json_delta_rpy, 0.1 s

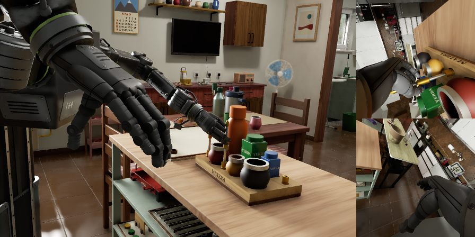R 354 -423 313, 2 1 -100, 98 -18 2, 81, tips 13 -17 100, 18 95 101, 3 95 102, -10 96 99, -24 93 82. L 503 261 140, 78 22 -59, -29 96 -2, 21, tips 11 -22 104, 18 -55 105, 4 -56 105, -9 -36 48, -19 -34 44. Base. Camera 458 -749 426, -11 97 -21, 99 12 4

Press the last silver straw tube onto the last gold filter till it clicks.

{"right": {"position": {"x": 0.3, "y": 0.0, "z": -0.1}}, "left": {"position": {"x": 0.1, "y": 0.1, "z": 21.0}, "grip": 0.45, "ring": {"ring_x": 0.0, "ring_y": -0.5, "ring_z": -1.1}}}
